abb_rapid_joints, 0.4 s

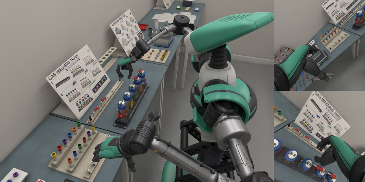R joints 121 59 -107 123 66 -75 76, 495 -181 205, -1 0 -100, 99 -14 -1, 28, tips 15 26 124, 23 68 125, 6 68 125, -10 40 66, -21 39 59. L joints 110 107 -76 116 104 -79 -8, 378 433 298, -1 0 -100, -94 34 1, 96, tips 15 12 123, 21 -106 124, 4 -106 125, -13 -107 122, -28 -104 102. Torso joints 239. Base. Camera 231 828 908, 15 -77 -62, -98 -18 -2
T_ROB_R: MoveAbsJ [120.7,58.8,-107.2,123.0,66.3,-75.2,75.8], vmax, fine, tool0;
T_ROB_R: g_MoveTo 27.5;
T_ROB_R: Set_thumb [14.9,25.7,123.9];
T_ROB_R: Set_index [23.4,68.4,125.1];
T_ROB_R: Set_middle [6.1,68.1,125.1];
T_ROB_R: Set_ring [-9.8,40.0,65.9];
T_ROB_R: Set_little [-21.2,39.1,59.2];
T_ROB_L: MoveAbsJ [109.7,106.8,-75.7,116.1,104.5,-78.7,-8.3], vmax, fine, tool0;
T_ROB_L: g_MoveTo 96.0;
T_ROB_L: Set_thumb [15.1,12.0,123.1];
T_ROB_L: Set_index [21.1,-105.7,124.2];
T_ROB_L: Set_middle [4.0,-106.3,125.3];
T_ROB_L: Set_ring [-12.5,-106.8,121.6];
T_ROB_L: Set_little [-28.1,-104.4,102.2];
Set_torso [238.9];
Set_base [0.0,0.0,0.0];

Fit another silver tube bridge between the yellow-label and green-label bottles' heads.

T_ROB_R: MoveAbsJ [114.1,42.8,-108.8,102.2,64.3,-67.7,75.7], vmax, fine, tool0;
T_ROB_R: Set_thumb [15.0,26.4,123.9];
T_ROB_R: Set_index [23.4,68.4,125.0];
T_ROB_R: Set_ring [-9.9,40.1,65.6];
T_ROB_R: Set_little [-21.4,39.6,58.8];
T_ROB_L: MoveAbsJ [109.8,106.7,-75.6,116.0,104.5,-78.8,-8.2], vmax, fine, tool0;
Set_base [0.1,0.1,0.0];
